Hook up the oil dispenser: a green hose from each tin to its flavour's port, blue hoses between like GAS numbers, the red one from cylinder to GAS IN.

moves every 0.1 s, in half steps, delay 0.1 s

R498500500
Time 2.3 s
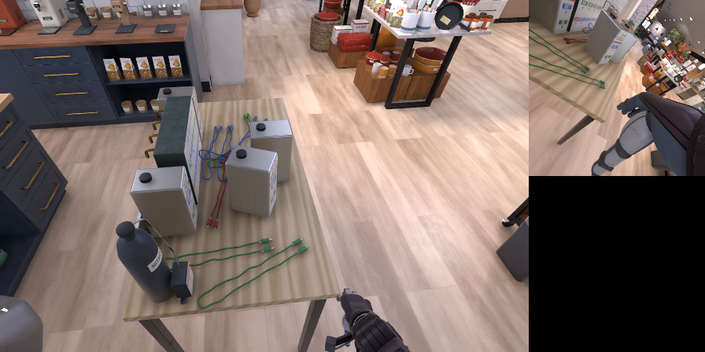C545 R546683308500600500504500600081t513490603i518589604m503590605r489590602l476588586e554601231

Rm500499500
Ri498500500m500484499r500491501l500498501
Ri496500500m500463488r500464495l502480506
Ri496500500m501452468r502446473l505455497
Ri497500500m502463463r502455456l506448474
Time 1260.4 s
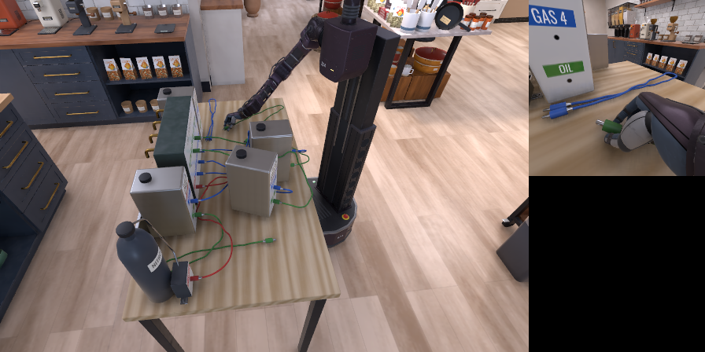C545 R447739578456578456430500571007t513526605i513553606m505537561r492534554l482533551e524679627

Rm500499501
hold
hold
hold
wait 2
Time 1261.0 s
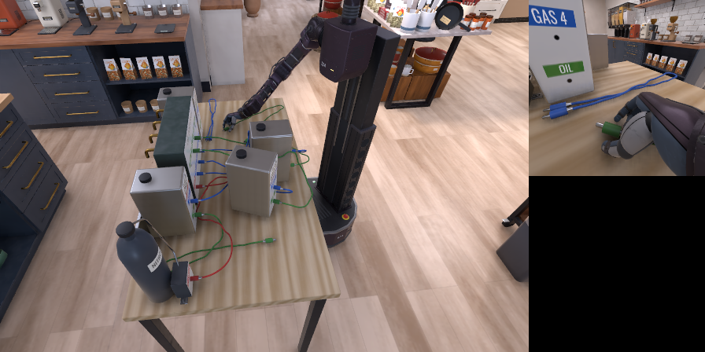C545 R447739578456578456430500571022t512515604i513563605m506536562r492534555l482533551e524679627

R502502502
R503502504t501506500i500495500
hold
Rt500505500i500495500
Rt500504500i500495500
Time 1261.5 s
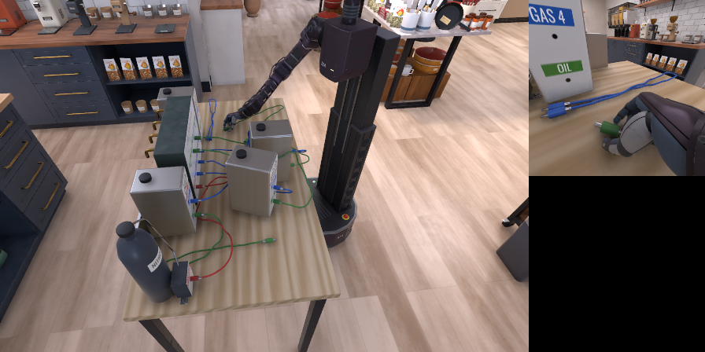C545 R447740579456578456430500571016t513520604i513560605m506536562r492534555l482533551e524679627

Rt500504500i500495500
Rt500504500i500495500
Rt500504500i500495500
Rt500504500i501495500
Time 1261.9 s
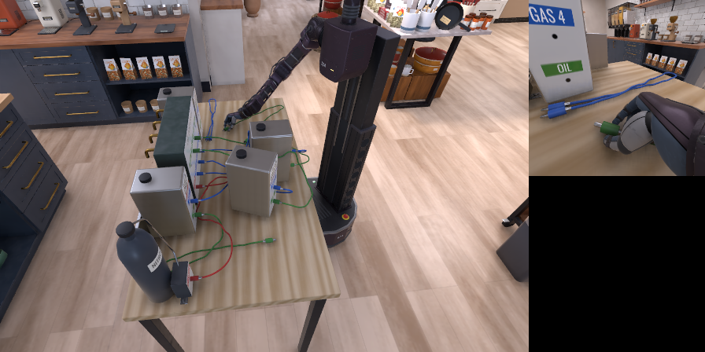C545 R447740579456578456430500571009t513524605i513554605m506536562r492534555l482533551e524679627

Rt500504500i501494500
Rt500505498i501494498l500500499
Rt501517494i502483493m500500498r500500498l500500498
Rt503528488i505474487m500500497l501500498
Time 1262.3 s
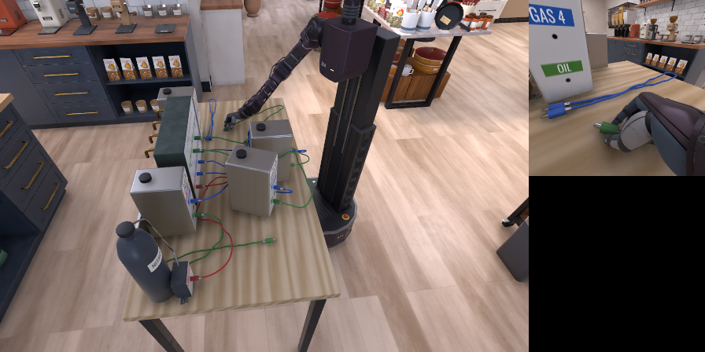C545 R447740579456578456430500571006t513525605i513551606m506536562r492534555l482533550e524679627

Rt504530486i506473485r500500498l501500498
R502494500t504530486i506472485m500500497r500500498l501500498
R502488500m500500497r500500498
R502472500r500500498l500500498
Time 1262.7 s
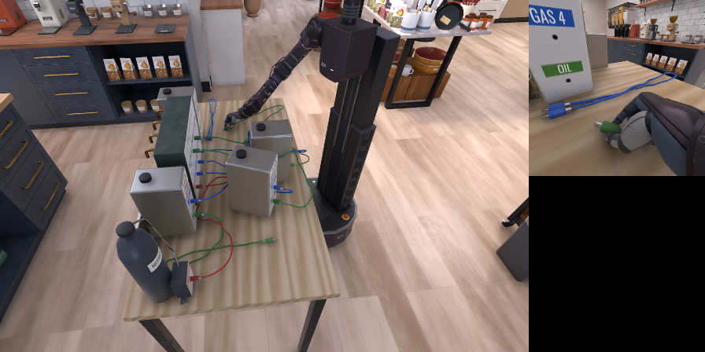C545 R447739579456578456430500571004t513527604i513550605m506537559r492534552l483533548e524679628

R502456498500500502500m500500497r500500498l500500498
R500454498e490484522
R502462498m500500497r500500498l500500498
R500476500
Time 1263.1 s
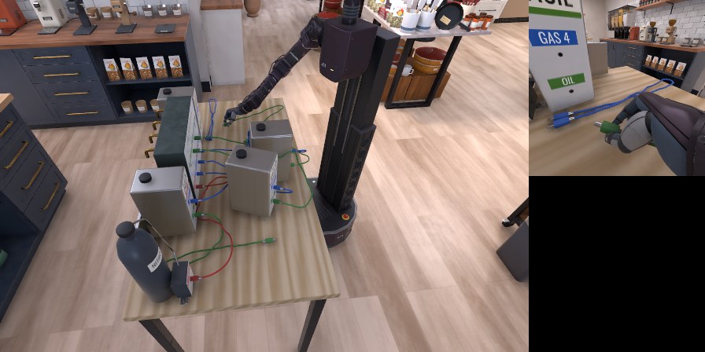C545 R447731579455578456430499571004t513527604i513550605m506537555r492534550l482533546e524677631

hold
R502498498m500501499r500501498l500501499
hold
hold
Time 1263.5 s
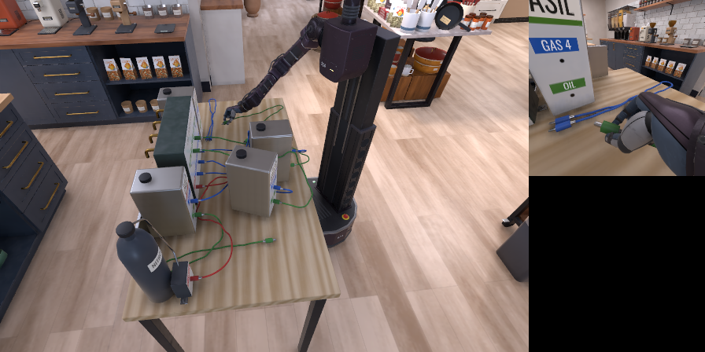C545 R447729579455578456430499571004t513527604i513550605m506537554r492534548l482534544e523676632

hold
Rm500500499r500501499l500501499
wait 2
R497498496497504496500
R495498495495508493500
R490496490492512489500
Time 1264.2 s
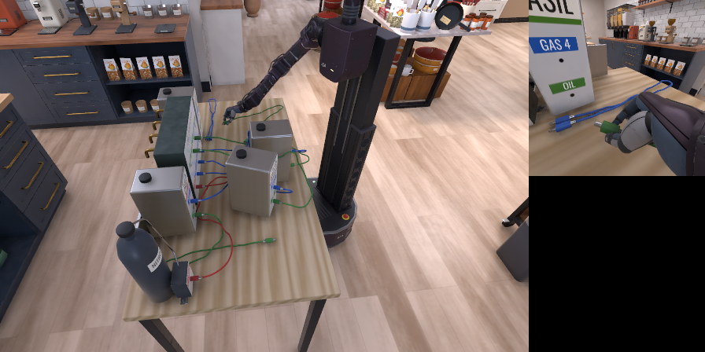C545 R446729579455578456431502572004t513527604i513550605m506538552r492536547l482535543e523676632

R487496486487516486500
R481494483482522481500
R476496482477528478500
R471496477471534475500
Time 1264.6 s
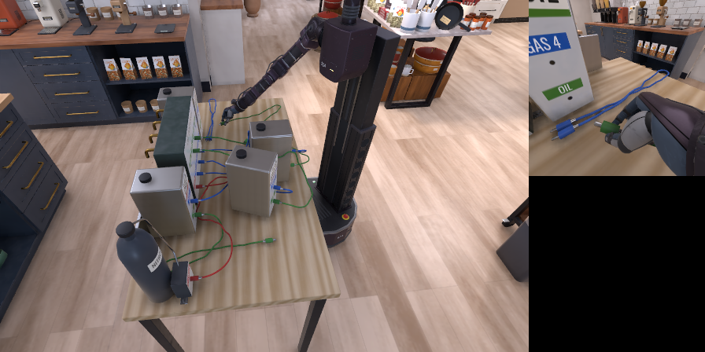C545 R443729576458578453442516580004t513527604i513550605m506538552r492536547l482535543e520677628

R467500476466538474500
R465502478465540474500e470492451
R465502478463538477500
R466502480466534480500
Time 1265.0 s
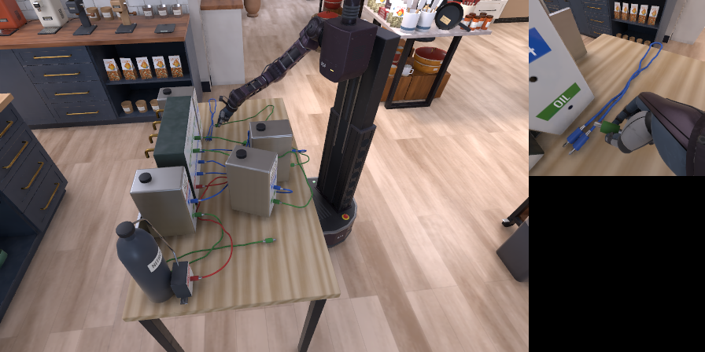C545 R436729571458573446469545584004t513527604i513550605m506538552r492536547l482535543e515677617

R468504482470530483500
R473504487477524488500
R476504490482520491500
R480502494489512496500
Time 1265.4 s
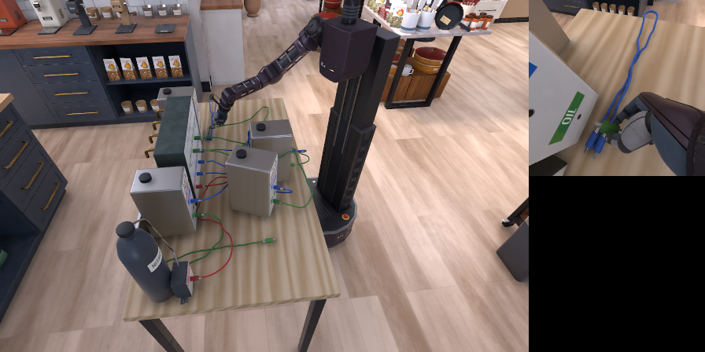C545 R429730568455566441491563577004t513527604i513550605m506538552r492536547l482535543e510675608

R485500495493508497500
R489500496
R494500499
hold
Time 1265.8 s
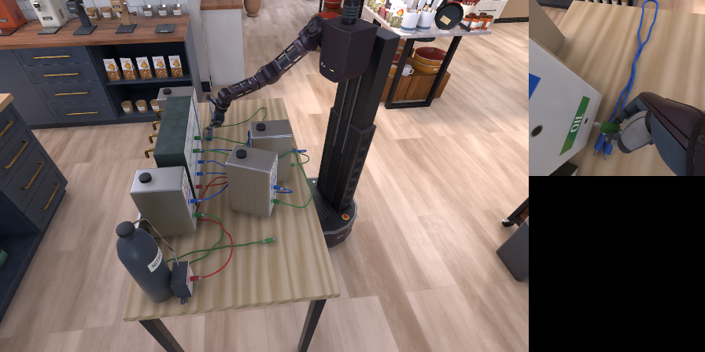C545 R426731567453565440497567574004t513527604i513550605m506538552r492536547l482535543e508672604

hold
hold
R498498498500502502500
R493498497
R493498495
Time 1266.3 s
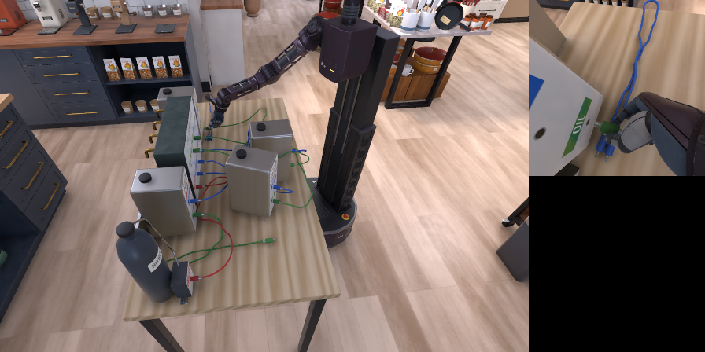C545 R425730567452564440497567574004t513527604i513550605m506538552r492536547l482535543e507672603

R493498495500502500500
hold
R500498498
hold
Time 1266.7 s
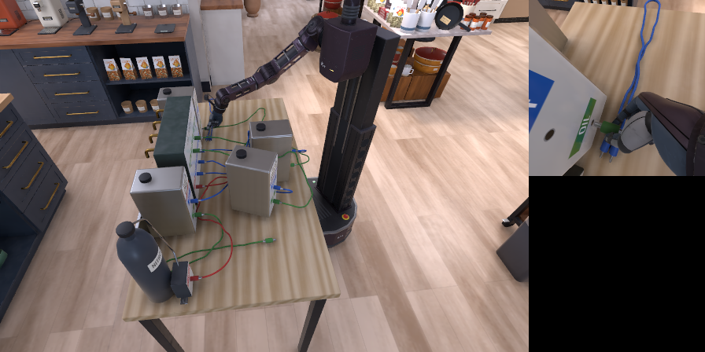C545 R423731567452564441498567574004t513527604i513550605m506538552r492536547l482535543e506671601

hold
R500496500
R498496498
R496496499
R495498497
R496498499
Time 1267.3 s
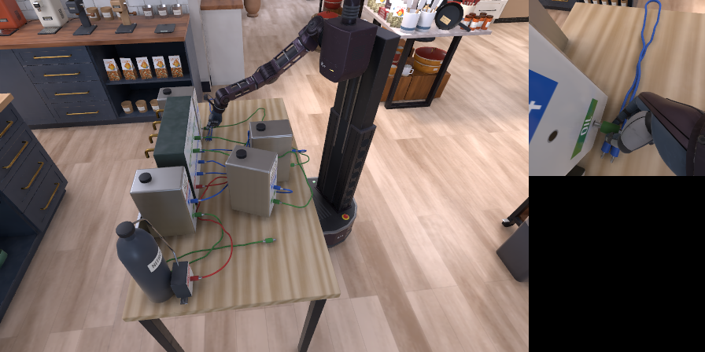C545 R422730567452564441497567574004t513527604i513550605m506538552r492536547l482535543e505670600

hold
R502498500
hold
hold
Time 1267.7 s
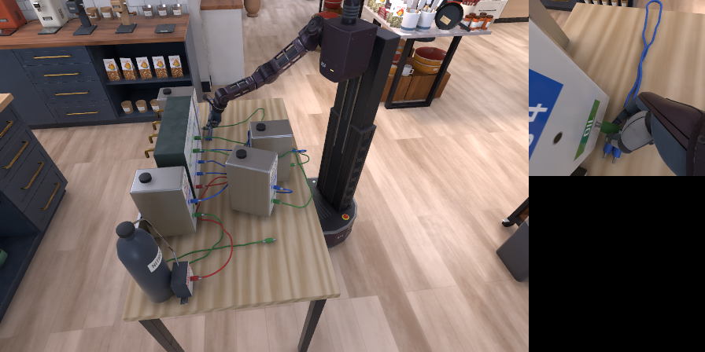C545 R422730567452564441498567574004t512527604i513550605m506538552r492536547l482535543e504669599

R500498498
R496498499
R493498497
R491498498
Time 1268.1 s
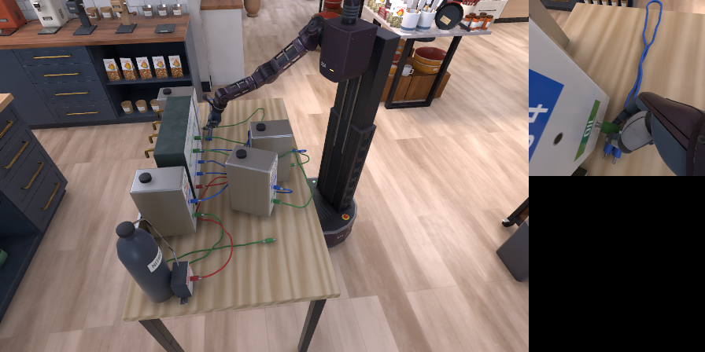C545 R421730567452565441498567575004t512527604i513550605m506538552r492536547l482535543e504669599

hold
hold
R495496495
hold
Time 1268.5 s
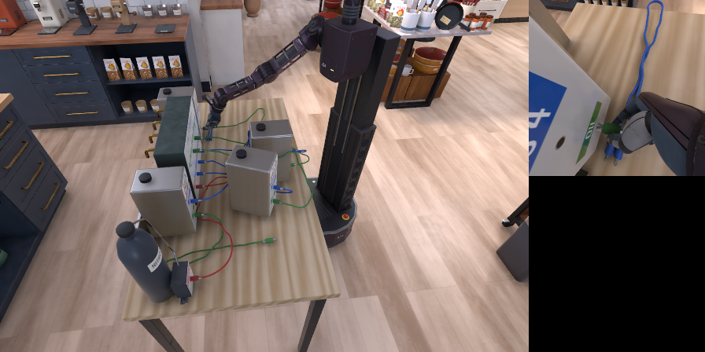C545 R421730567452565441498567575004t510528604i513551605m506538552r492536547l482535543e503668598

hold
hold
R497492493
R496490491t508529487i506471485r499501500
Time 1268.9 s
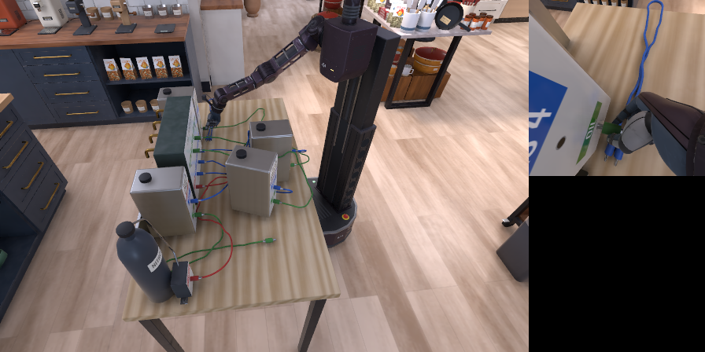C545 R421730567452565441498567575004t510528604i513551605m506538552r492536547l482535543e503668597

R494490491
R490492492
R489496494t504529486i506469484
R487494494
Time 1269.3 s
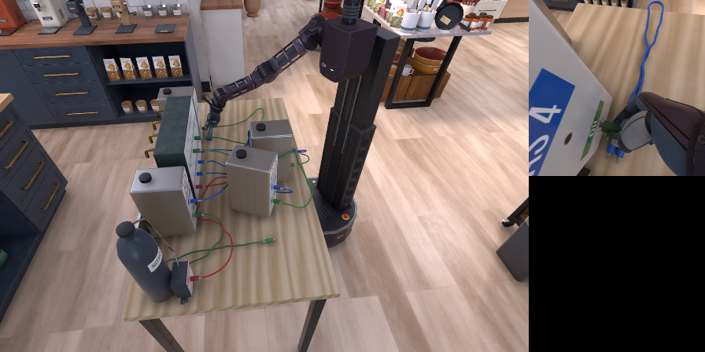C545 R420730566452565441498567575004t512529604i513552606m506538552r491536547l481535543e503667597

hold
hold
hold
R495496495t505521491i505475489
R497498496t502508498i502491498
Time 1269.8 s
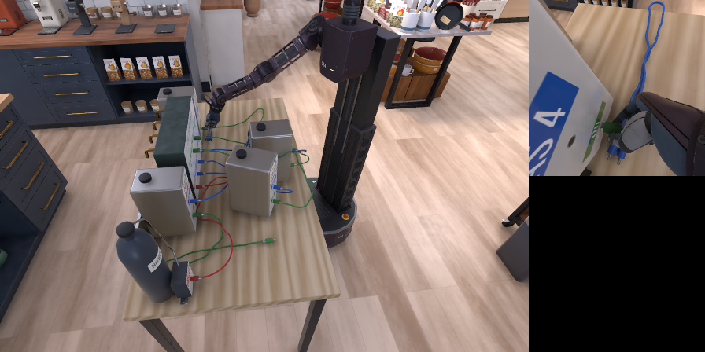C545 R419730566452565441498566575003t509529603i513553606m506538552r491536547l481535543e502666595

Rt500499500i500501500
R498498498t500497500i500503500
Rt500495500i499504500
Rt502491500i500506499m500499504r500498502l501498502
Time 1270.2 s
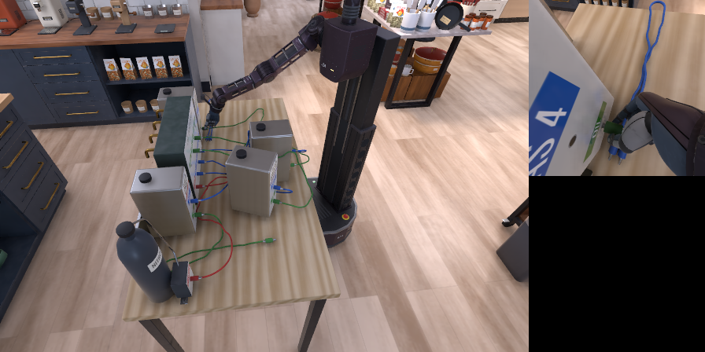C545 R419730566452564441498567574006t509528604i513555606m506538552r491536547l481535543e502666596

R504498499t503492501i500505499m500499505r500499503l501498503
Rt503495501i500502499r500498506l500499505
Rm499500505r500499503l500499503
Ri500499500m499500505r500500502
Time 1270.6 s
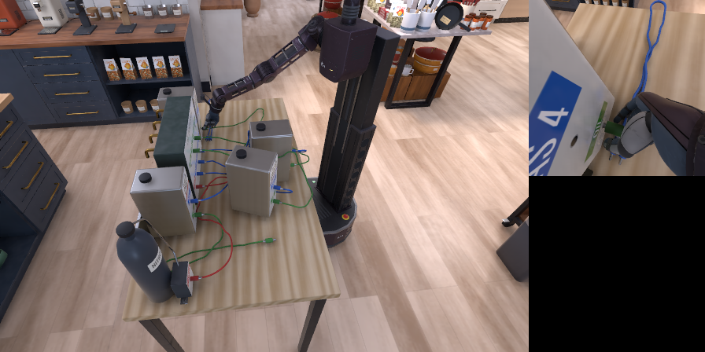C545 R419730566452564441498567574017t511519604i512560605m506536557r491535550l482533546e502666596

Rr500500502l500500501
R506498501500500502500m500500502l501500501
R513500502500498502500m500500502
R519500503501496504500r500500502l501500501
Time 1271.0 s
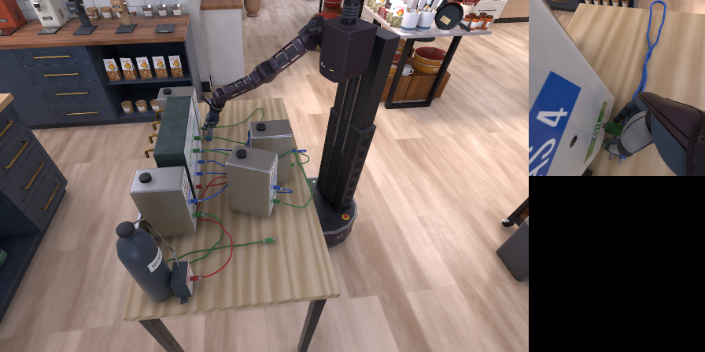C545 R419730566451564441497567574016t512519605i513560605m505536561r491534553l482533548e502667596

R523500504499496504500l500500502
R525500505499496504500
R523500504499496504500l500500501
R516500501
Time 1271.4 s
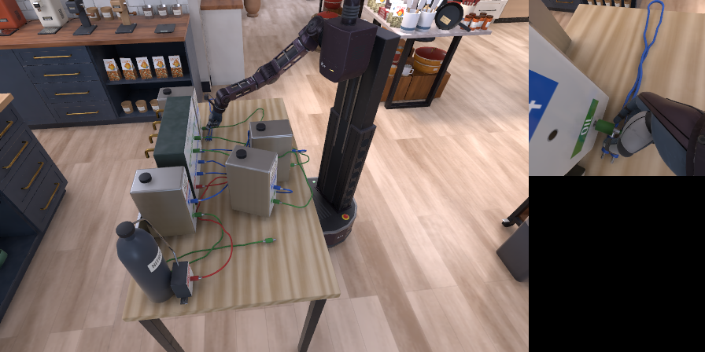C545 R423730567451563439494567574016t512519605i513560605m505536562r491534555l482533550e506671602

hold
hold
R502498500500498500500
R502498500
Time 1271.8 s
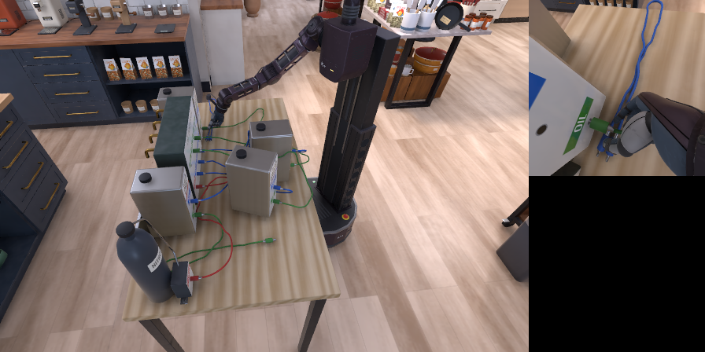C545 R425730567451562439492567574016t512519605i513560605m505536562r491534555l482533550e508673604

hold
hold
R502500500
R500502498t500505500i500495500
R500502498
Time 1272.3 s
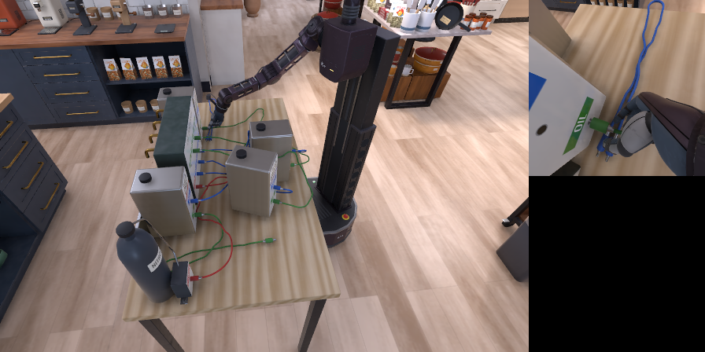C545 R425730567452562438492567574016t512519605i513560605m505536562r491534555l482533550e508673604

Rt500505500i500495500
Rt500505500i500495500
Rt500504500i500495500
Rt500504500i500495500
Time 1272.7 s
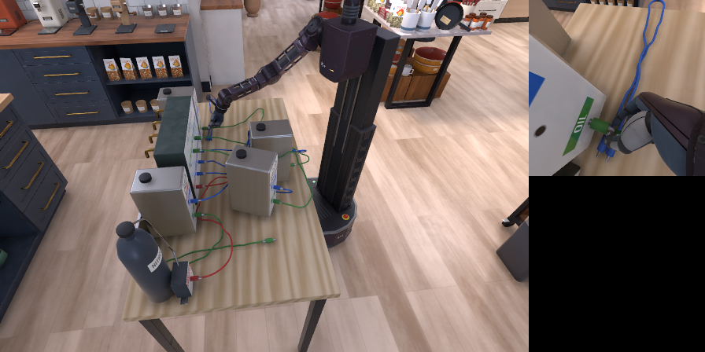C545 R424731567452562438492567574008t512525605i513555605m505536563r491534555l482533550e508673604

Rt500505500i500495500
Rt500505500i500495500
Rt500505500i501495500
Rt501500500i501494500
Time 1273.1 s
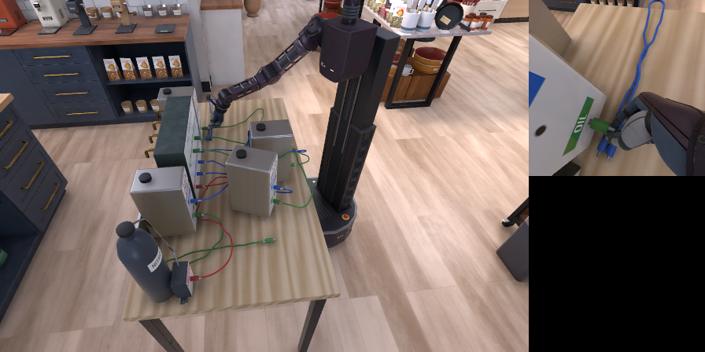C545 R424731567452562438492567574001t512529605i513549606m505536563r491534555l482533550e508673604

Rt501503499i501496499
R500498500t501513496i502488496m500500499r500500499l500500499
R498498498t503524491i504479490m500500497r500500497l501500498
R498498498t504531486i506473485
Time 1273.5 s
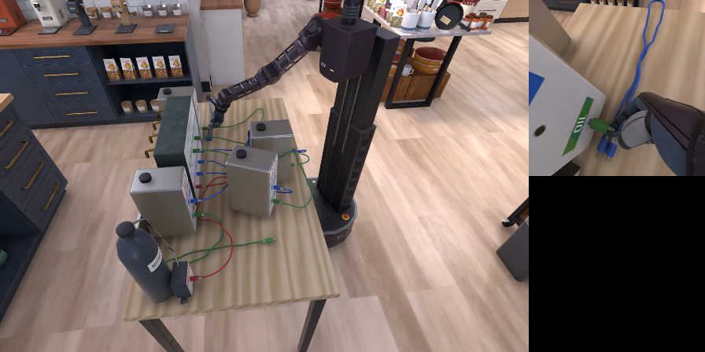C545 R424731567452562438492567574000t512530605i514545606m505536563r491534555l482533550e508673604

Rt504531484i506471482m500500497l501500498
Rt505531484m500500497r500500498l501500498
Rr500500498
Rm500500497r500500498l500500498
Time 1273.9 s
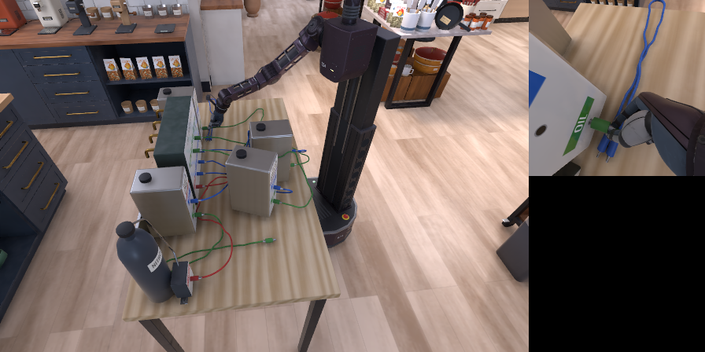C545 R424731567452562438492567574000t512533604i514544605m505536558r491534552l483533547e508672603

Rr500500498l500500498
R498496498
R495494495m500500498r500501498l500501498
R491494494
R489494494
R487494494m500501498r500501498l500501499
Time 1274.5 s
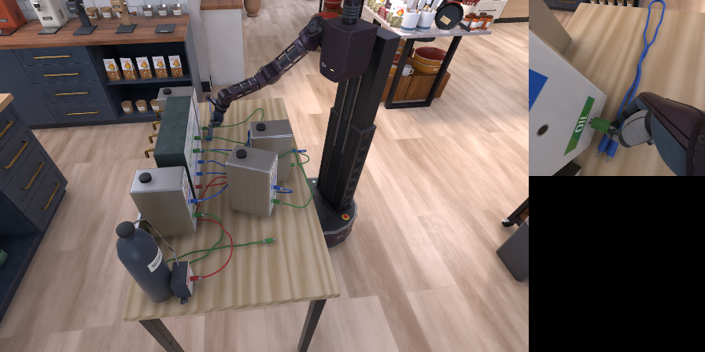C545 R424731567452563438492567574000t512533604i514545605m505536555r492535549l482534544e507672602

R484494493
R480494492
R478492492
R478490490
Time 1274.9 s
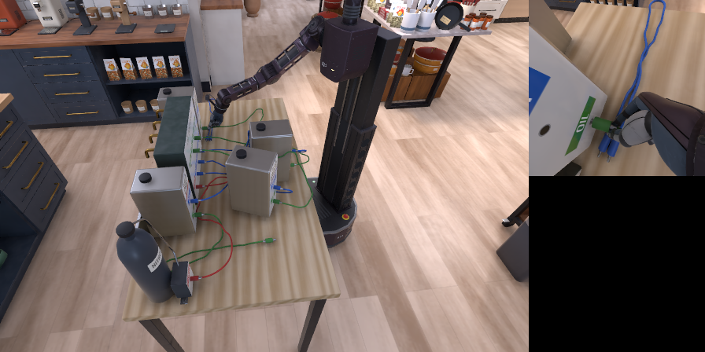C545 R424731567453563439493567574000t511535604i514545605m505537553r492535547l482535543e506671601

R475490488
R475490488
hold
hold
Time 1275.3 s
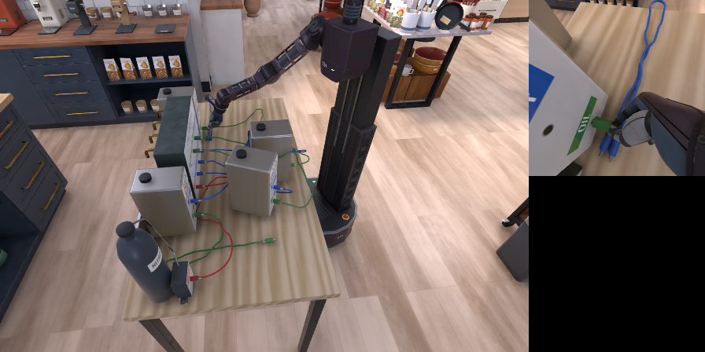C545 R423730566453563439492567574000t511536604i514545605m505537553r492535547l482535543e505670600

hold
hold
R491494496
R500496498
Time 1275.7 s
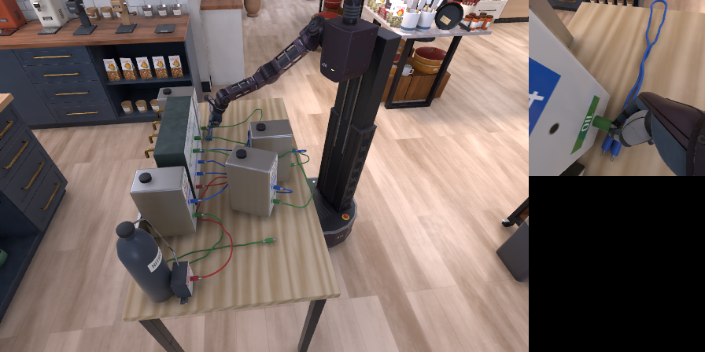C545 R423731566453563439493567574000t511536604i514545605m505537553r492535547l482535543e505670599

R508498500
R515498501
R511498502
R504498501
